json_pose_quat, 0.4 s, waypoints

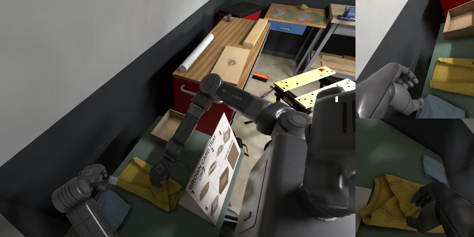R 390 -43 852, -3 -7 -100, 40 91 -7, 31, tips 15 24 124, 21 70 125, 4 70 125, -13 71 122, -28 72 109. L 564 112 1013, 0 0 -100, -69 73 0, 35, tips 15 -22 125, 21 -72 125, 4 -72 125, -12 -73 122, -28 -75 109. Base. Camera 170 188 1689, 31 -57 -76, -89 -46 -2
{"right": {"position": [0.390, -0.043, 0.852], "rotation": [0.008, -0.207, -0.978, 0.036], "gripper": 0.031, "thumb": [0.015, 0.024, 0.124], "index": [0.021, 0.070, 0.125], "middle": [0.004, 0.070, 0.125], "ring": [-0.013, 0.071, 0.122], "little": [-0.028, 0.072, 0.109]}, "left": {"position": [0.564, 0.112, 1.013], "rotation": [0.001, -0.370, 0.929, 0.001], "gripper": 0.035, "thumb": [0.015, -0.022, 0.125], "index": [0.021, -0.072, 0.125], "middle": [0.004, -0.072, 0.125], "ring": [-0.012, -0.073, 0.122], "little": [-0.028, -0.075, 0.109]}, "base": [0.000, 0.000, 0.000]}

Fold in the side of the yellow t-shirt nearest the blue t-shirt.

{"right": {"position": [0.408, -0.037, 0.875], "gripper": 0.033, "thumb": [0.015, 0.022, 0.124], "index": [0.021, 0.071, 0.125], "middle": [0.004, 0.071, 0.125], "ring": [-0.013, 0.072, 0.122], "little": [-0.028, 0.074, 0.109]}, "left": {"position": [0.564, 0.112, 1.014], "rotation": [0.000, -0.372, 0.928, 0.000], "middle": [0.004, -0.073, 0.125], "little": [-0.028, -0.074, 0.109]}}
